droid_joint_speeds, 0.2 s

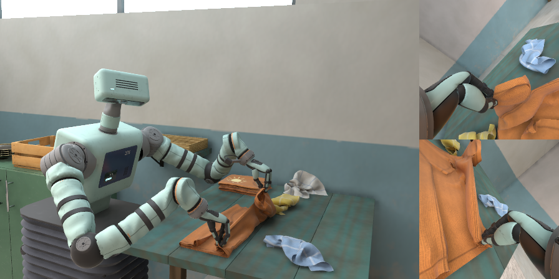R joints 53 36 -25 111 68 -95 50, 578 -101 835, 11 7 -99, 86 49 13, 0, tips 12 35 105, 19 39 105, 3 42 107. L joints 61 41 -18 110 67 -116 79, 627 194 927, 21 0 -98, -98 0 -21, 0, tips 13 -33 104, 18 -43 106, 4 -30 101. Torso joints 141. Base. Camera 985 -1119 1324, -40 90 -16, 91 41 3

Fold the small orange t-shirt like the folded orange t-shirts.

[-0.12, -0.08, -0.01, -0.09, -0.12, 0.12, -0.14, 1.00, 0.000, 0.000, 0.000, 0.000, 0.000, 0.000, 0.000, 0.000, 0.000, -0.11, -0.01, -0.06, -0.05, -0.14, 0.19, -0.09, 1.00, 0.000, 0.000, 0.000, 0.000, 0.000, 0.000, 0.000, 0.000, 0.000, 0.034, 0.000, 0.000, 0.00]
